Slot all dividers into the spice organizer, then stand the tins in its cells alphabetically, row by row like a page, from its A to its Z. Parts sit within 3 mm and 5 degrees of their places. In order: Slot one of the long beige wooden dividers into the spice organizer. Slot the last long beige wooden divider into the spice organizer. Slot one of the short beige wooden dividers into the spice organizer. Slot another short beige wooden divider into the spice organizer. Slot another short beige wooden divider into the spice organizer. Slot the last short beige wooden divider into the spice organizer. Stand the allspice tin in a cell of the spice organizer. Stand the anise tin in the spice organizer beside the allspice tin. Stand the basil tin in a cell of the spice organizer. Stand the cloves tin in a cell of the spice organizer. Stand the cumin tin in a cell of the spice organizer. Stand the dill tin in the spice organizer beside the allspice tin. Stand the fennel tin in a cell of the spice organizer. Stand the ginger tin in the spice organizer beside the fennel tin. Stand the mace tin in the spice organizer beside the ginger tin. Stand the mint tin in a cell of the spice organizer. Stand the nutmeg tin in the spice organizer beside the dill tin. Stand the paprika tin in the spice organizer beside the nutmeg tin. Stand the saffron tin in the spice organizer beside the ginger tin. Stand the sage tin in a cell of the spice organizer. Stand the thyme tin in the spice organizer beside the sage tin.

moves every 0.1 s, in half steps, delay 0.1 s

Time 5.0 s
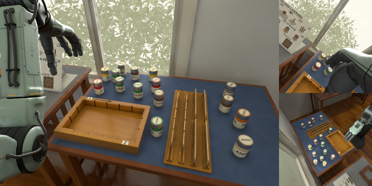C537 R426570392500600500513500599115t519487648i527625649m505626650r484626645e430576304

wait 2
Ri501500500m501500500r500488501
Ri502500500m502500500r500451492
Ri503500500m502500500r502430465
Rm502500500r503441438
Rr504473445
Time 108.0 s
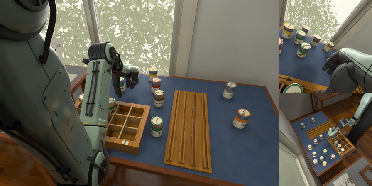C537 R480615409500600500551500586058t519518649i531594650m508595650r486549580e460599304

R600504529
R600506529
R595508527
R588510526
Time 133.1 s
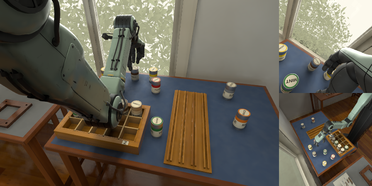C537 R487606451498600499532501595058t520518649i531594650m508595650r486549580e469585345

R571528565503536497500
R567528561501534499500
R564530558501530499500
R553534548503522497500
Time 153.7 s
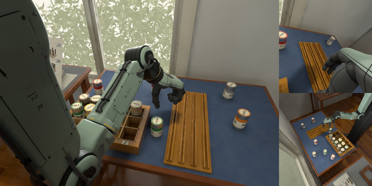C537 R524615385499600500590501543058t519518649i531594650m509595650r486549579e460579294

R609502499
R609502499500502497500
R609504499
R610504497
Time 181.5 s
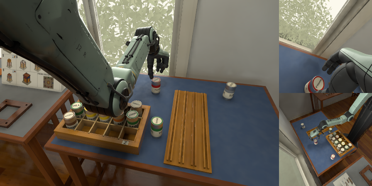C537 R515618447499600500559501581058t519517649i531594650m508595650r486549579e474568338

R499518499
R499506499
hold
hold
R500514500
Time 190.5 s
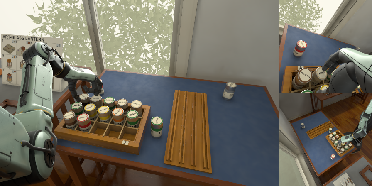C537 R436615403499600500577501563057t519518649i531594650m508595650r486548579e438574296

R500502605501474499500
R500502605503474500500
R500504602503474500500
R501506598503476500500
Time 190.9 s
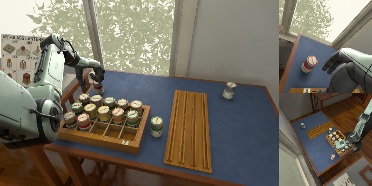C537 R436616426500600499563501577058t519518649i531594650m508595650r486548579e437567314

R499508591503478500500
R500510572503486500500
R498512551503492500500
R499518527
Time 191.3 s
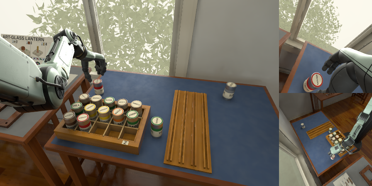C537 R436618444501600499552500585058t519518649i531594650m508595650r486548579e437556330

R500520508
R499516499501500501500
hold
hold
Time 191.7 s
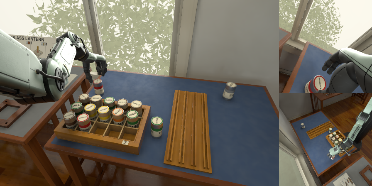C537 R436621446500600500551500586058t519518649i531594650m508595650r486548579e437553333

hold
R500512500
R500526500t500503500i500497500m500498500
R500532500t500506500i500494500m500495500
R500532500i500494500m500495500
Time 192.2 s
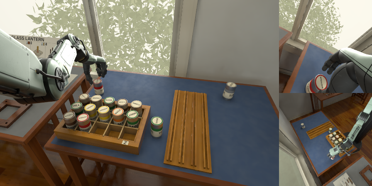C537 R436624446500600500552500586057t519518649i531594650m508595650r486548579e437553334

R501524499t500505500i500493500m500495500
R501516499t500504500i500493500m500495500
Rt500504500i500493500m500495500
Rt500499500i499498499m500499500
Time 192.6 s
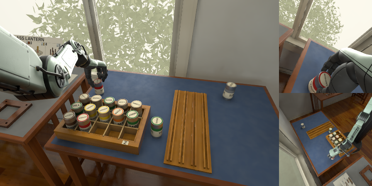C537 R436629446500600500551500586044t519524649i531586651m508588650r486548579e437551335

Rt501505499i499497499m500499499
Rt501509498i499495499m500498499r500501497
Rt501513498i499494499m500496499r500500496
Rt501511498i499493498
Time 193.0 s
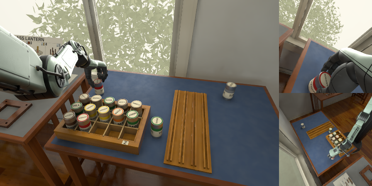C537 R436629446500600500551500586043t519524649i531585650m508587650r486548579e437551335

Ri499492498m500495499r500500497
Rr500500497
Rr500500497
Ri499493499r500501497
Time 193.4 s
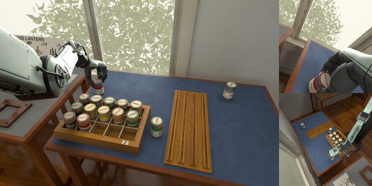C537 R436630446500600500551500586042t519524649i531584650m508586650r486548574e437552335

Rr500501497
hold
R501494501r500501497
R500484500
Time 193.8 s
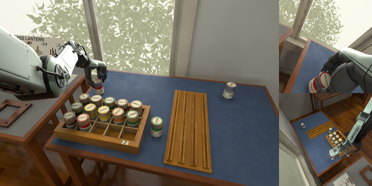C537 R436629446500600500552500586042t519524649i531584650m508586650r486549571e437551335

R500464500
R501442499r500502499
R503426491500504500500
R505422477500508500500
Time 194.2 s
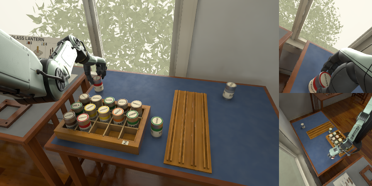C537 R436624446500600500552500586042t519524649i531584650m508586650r486550568e437553333

R509428459500512500500
R511438442500516500500
R515448426497520500500
R519460413497520500500
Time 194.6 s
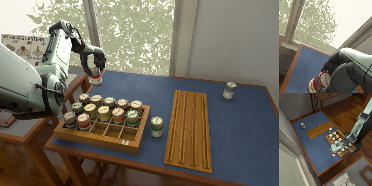C537 R438606438500600501559499581042t519524649i531584650m508586650r486552568e437560325

R520470406497520500500
R520478400497522500500
R520482400499522499500
R520486400499522499500
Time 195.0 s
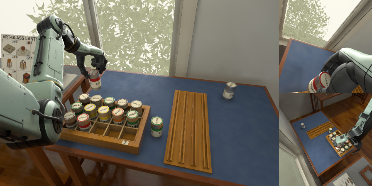C537 R442599417499600501571500570042t519524649i531584650m508586650r486552568e439568311

R522488399497522500500
R520490398496522499500
R520496400496522499500
R520508403497520500500
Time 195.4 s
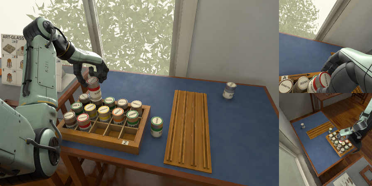C537 R447596395500600501581499558042t519524649i531584650m508586650r486552568e440574296

R518524412497520500500
R514540428497518500500
R510554446499514499500
R506564470499510499500
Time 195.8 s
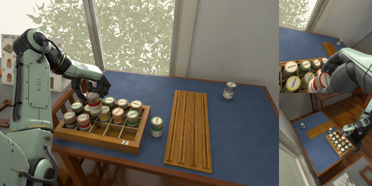C537 R451600376500600501589500545042t519524649i531584650m508586650r486552568e443578281

R502562486497506500500
R500546494
R501528499
hold
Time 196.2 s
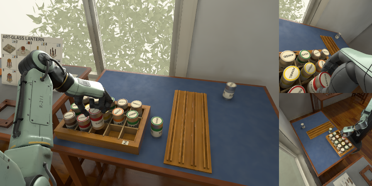C537 R452612372500600500591500541042t519524649i531584650m508586650r486552568e445579275

hold
hold
hold
hold
hold
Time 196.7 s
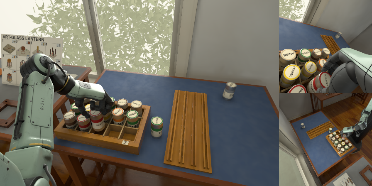C537 R452614372500600500591500541042t519524649i531584650m508586650r486552568e445579274

R499498501
hold
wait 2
R500512500
R497526500500500497500
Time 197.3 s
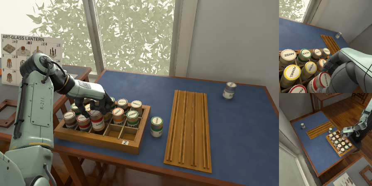C537 R451614372500600500591500541042t519524649i531584650m508586650r486552568e445579275

R499538499
R500544500
R500540500
R500530500t500508499i500495499m500497499
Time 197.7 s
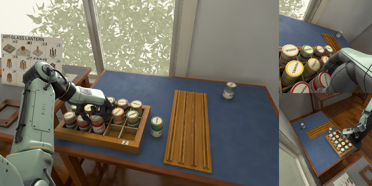C537 R451622372501600499591499541042t519524649i531584650m508586650r486552568e445579273

R500518500t500503500i500498500m500499500
R500508500t500499500i500501500m500501500
R500502500
Rt501499500i500501500m500501500
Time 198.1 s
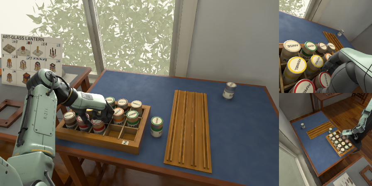C537 R451626372501600500591499541043t519523649i531584650m508587650r486552568e445579273

Ri500501500m500501500
Rt500497500i500503500m500503500
Rt500497500i500504500m500503500
Rr500499502
R500498500t501500500i500504500r500497507
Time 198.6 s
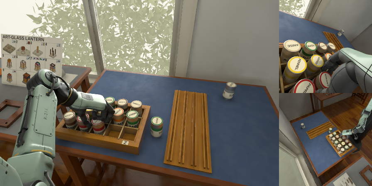C537 R451627372501600500591499541051t519520649i531589650m508591650r486552568e445579273

R500488500t500501500i500502500r500497508
R500474500i500502500m500501500r500498508
R507462501t500497500i499503500m500504500r500499505
R516454504t500497500r500500503
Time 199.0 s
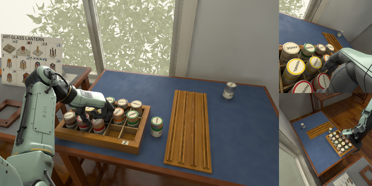C537 R451623372501600500591499541052t519521649i531592650m508592650r486548577e445579273

R540452510r500500502
R565458515
R585468518500498500500
R595474522
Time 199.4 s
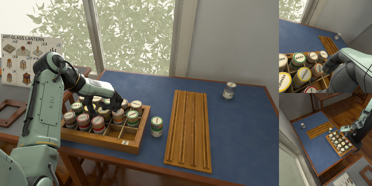C537 R462613374501600500591500541058t519518649i530594650m509595650r486548579e445579275

R601478524
R602480526501498499500
R602482523
R602482523
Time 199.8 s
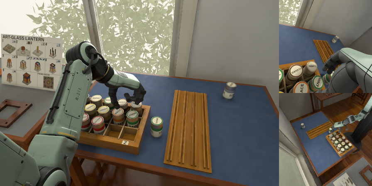C537 R484608380500600500590500543058t519518649i530594650m509595650r486548580e448578281

R601484524500498500500
R601482524
R602482523501498499500
R602482523
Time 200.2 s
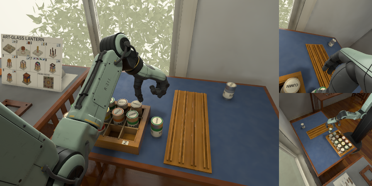C537 R507605385499600499590501544058t519518649i530594650m509595650r486548580e454576290

R602482526
R602482526501498499500
R601484524
R601484524
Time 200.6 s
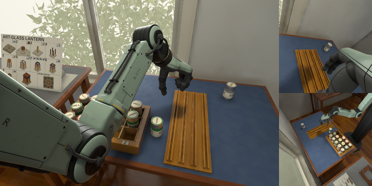C537 R530601390499600500589501545058t519518649i530594650m509595650r486548580e465572300

R601482524501498499500
R601482524
R601484524
R601484524501498499500
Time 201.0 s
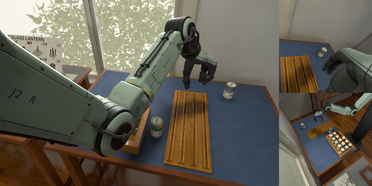C537 R549597394499600500589501546058t519518649i530594650m509595650r486548580e477564309

R602482526
R600484526501498499500
R595484525
R591486523501498499500
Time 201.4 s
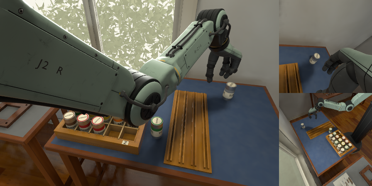C537 R575594400499600500588501548058t519518649i530594650m509595650r486548580e492552318

R583488521
R573490520
R556494517
R537498513
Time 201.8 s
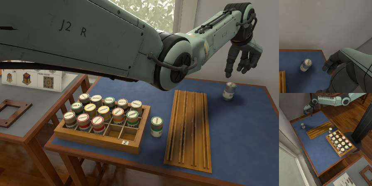C537 R593591404499600500588501548058t519518649i530594650m509595650r486548580e506536325

R519500507
R506500503
hold
hold
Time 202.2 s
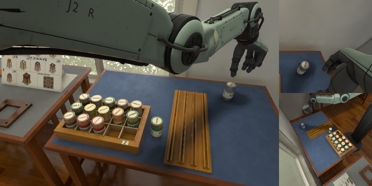C537 R596591405500600500588500548058t519518649i530594650m509595650r486548580e511528327

B502500500
R499500501 B509500500
B522500500
B536500500
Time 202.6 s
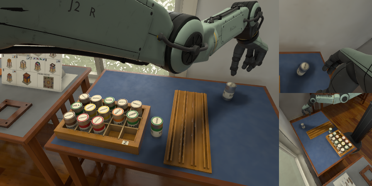C537 R597590407500600501588500548058t519518649i530594650m509595650r486548580e511528328

B545500500
B547500500
B544500500
B535500500
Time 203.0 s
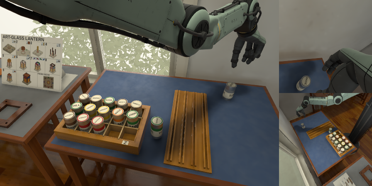C537 R606592426500600500588500548058t519518649i530594650m509595650r486548580e519528345

B523500500
hold
hold
hold
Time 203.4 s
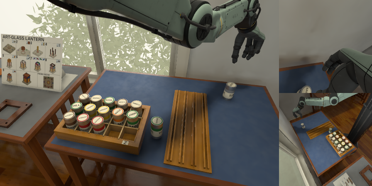C537 R609592433500600500588500548058t519518649i530594650m509595650r486548580e523528355

hold
hold
hold
R500504500
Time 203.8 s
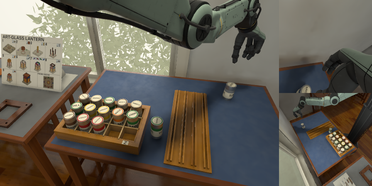C537 R609591433500600500588500548058t519518649i530594650m509595650r486548580e523528354

R499512499e500514500
R499528499e500532500
R500542500e500542500
R501552501e500540500
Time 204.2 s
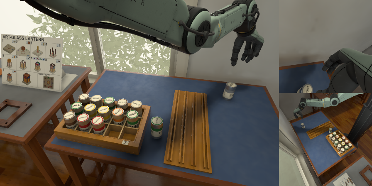C537 R609596433500600500588500548058t519518649i530594650m509595650r486548580e523532354

R501550501e501538501
R500542500e500540500
R499536499e500542500
R500536500e500540500
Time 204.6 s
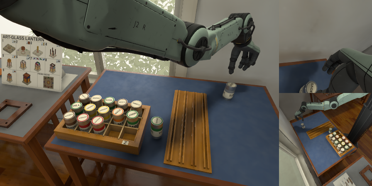C537 R609606433500600500588500548058t519518649i530594650m509595650r486548580e523540354

R500540500e500540500
R500540500e500540500
R500540500e500540500
R500538500e500540500
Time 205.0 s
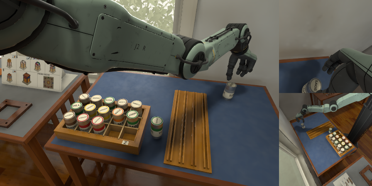C537 R609615433500600500588500548058t519518649i530594650m509595650r486548580e523549354

R500532500e500542500
R500520500e499536499
hold
hold
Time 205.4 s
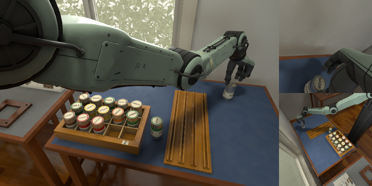C537 R609621433500600500588500548058t519518649i530594650m509595650r486548580e523558354

hold
hold
hold
R499514501
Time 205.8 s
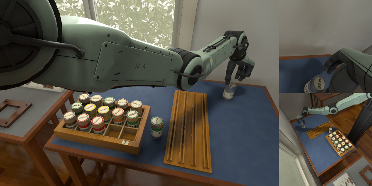C537 R609621433500600500588500548058t519518649i530594650m509595650r486548580e523558354

R497528500t500503500i500497500m500498500
R497534500t500506500i500494500m500495500
R499532499m500495500
R500524500t500505500i500494499m500495500
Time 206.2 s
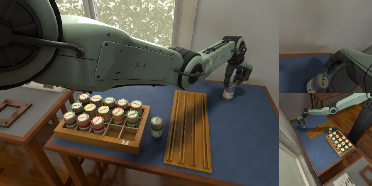C537 R609626433500600500588500548053t519520649i530591651m508593650r486548580e523558355

R500516500t500504500i500493500m500495500
Rt500499500m500495500
Ri501500500m500495500
Rt501504499i500498499m500499499
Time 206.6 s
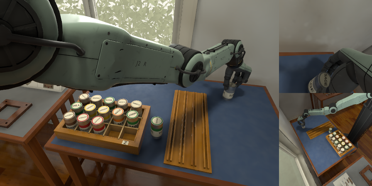C537 R609629433500600500588500548044t519522649i531585651m508586650r486548580e524556355

Rt501509499i500497499m500499499r500500498
Rt501513498i499494499m500498499r500500496
R497492500m500496499
R493482499r500500496
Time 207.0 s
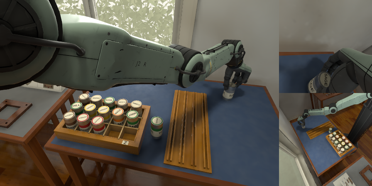C537 R608629433500600500588500548042t519525648i531585650m508587650r486548577e524557355

R479478499i499493499r500500497
R465478497r500500497
R452478495r500501497
R438478496
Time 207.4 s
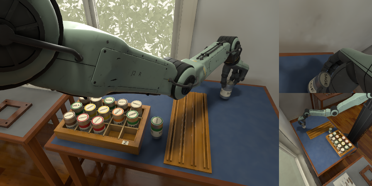C537 R603625432500600500588500548042t519525648i531585650m509587650r486548573e519565352

R428480495499502501500r500501497
R418480493
R406476494499502501500r500501497
R399476492
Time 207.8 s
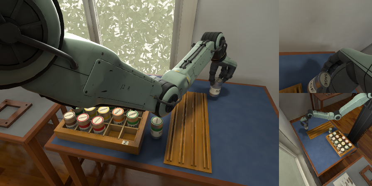C537 R586620431500600500588500547042t519525648i531585650m509587650r486550570e508578348

R398476491499502501500
R398478491499502501500r500501499
R399478492499502501500
R399478492499502501500
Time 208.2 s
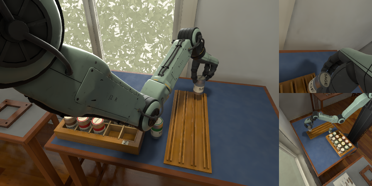C537 R564615429500600501589499546042t519525648i531585650m509587650r486551568e495588344

R399478492499502501500
R399478492499502501500
R399478492499502501500
R399478492497502503500
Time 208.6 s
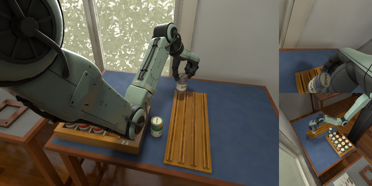C537 R542610426501600501590499544042t519525648i531585650m509587650r486551567e484594341

R399478492497502503500
R398478494499502501500
R398478494499502501500
R399480492499502501500
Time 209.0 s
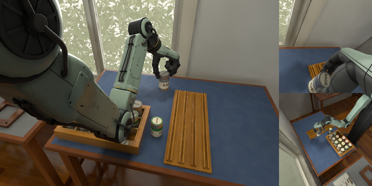C537 R520605425500600501591499542042t519525648i531585650m509587650r486551567e474597340

R399480492499502501500
R409482494499502501500
R422486495
R443492496
